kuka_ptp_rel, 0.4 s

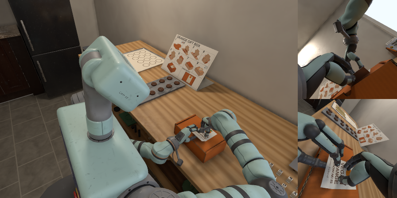R joints 77 34 -67 90 89 -62 25, 514 39 86, 2 2 -100, 46 89 2, 26, tips 13 20 104, 18 58 105, 4 59 105. L joints 16 13 -51 116 -54 -75 101, 458 41 103, 89 -1 -46, -45 -14 -88, 17, tips 13 -23 104, 18 -54 106, 3 -54 105. Torso joints 260. Base. Camera -31 -353 757, 41 68 -61, 86 -51 0

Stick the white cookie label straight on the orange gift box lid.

R: GRIP(23.3)
R: SET_thumb({thumb_x 0.5, thumb_y 1.1, thumb_z 0.3})
L: PTP_REL {A1 -0.92, A2 -3.33, A3 3.09, A4 3.93, A5 12.21, A6 -2.23, A7 -11.60}
L: GRIP(15.7)
